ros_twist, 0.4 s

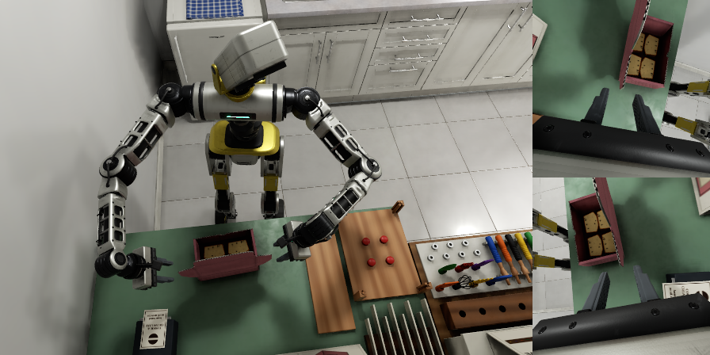R 575 -194 200, -13 49 -87, 98 21 -3, 40. L 502 146 200, 9 -50 -86, -98 -21 2, 40. Base. Camera 833 101 1266, -49 0 -87, -3 100 1

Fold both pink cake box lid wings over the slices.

right_twist: {linear: {x: -0.009, y: 0.048, z: -0.088}, angular: {x: 0.00, y: 0.00, z: 0.00}}
right_gripper: {position: 0.040}
left_twist: {linear: {x: 0.008, y: -0.052, z: -0.089}, angular: {x: 0.00, y: 0.00, z: 0.00}}
left_gripper: {position: 0.040}
cmd_vel: {linear: {x: 0.000, y: 0.000}, angular: {z: 0.000}}
